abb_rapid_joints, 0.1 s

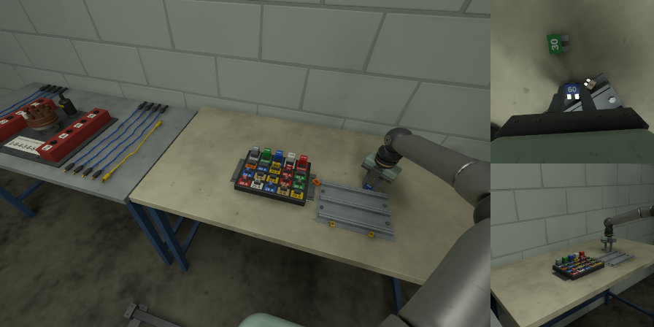R joints 42 69 59 72 -58 70 -128, 669 -134 18, 0 0 -100, -55 -83 0, 28. Torso joints 519. Base. Camera 10 173 688, 67 20 -71, 28 -96 0
MoveAbsJ [41.5,68.6,59.1,72.1,-58.1,69.8,-127.8], vmax, fine, tool0;
g_MoveTo 27.9;
Set_torso [518.9];
Set_base [0.0,0.0,0.0];

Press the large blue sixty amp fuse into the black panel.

MoveAbsJ [40.4,67.2,58.4,72.4,-57.7,69.4,-122.8], vmax, fine, tool0;
g_MoveTo 0.7;
Set_base [0.0,-0.1,0.0];
